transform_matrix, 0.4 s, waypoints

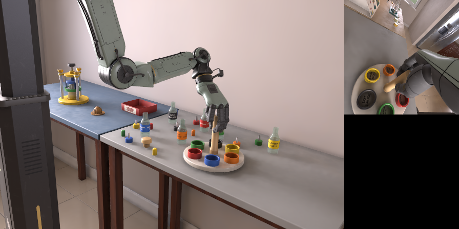R 525 -109 132, 0 1 -100, -19 -98 -1, 17, tips 19 38 148, 31 76 150, 8 73 149, -13 51 67. Base. Camera -277 -936 561, 56 77 -32, 82 -58 4
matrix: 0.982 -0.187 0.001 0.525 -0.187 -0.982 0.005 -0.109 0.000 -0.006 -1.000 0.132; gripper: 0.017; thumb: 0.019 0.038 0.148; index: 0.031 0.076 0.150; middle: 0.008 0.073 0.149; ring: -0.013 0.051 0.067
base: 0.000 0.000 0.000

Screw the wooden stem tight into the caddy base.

matrix: 0.940 -0.341 -0.001 0.528 -0.341 -0.940 0.002 -0.109 -0.001 -0.001 -1.000 0.132; gripper: 0.020; thumb: 0.019 0.037 0.148; index: 0.030 0.077 0.150; middle: 0.008 0.074 0.149
base: 0.000 0.000 -0.001
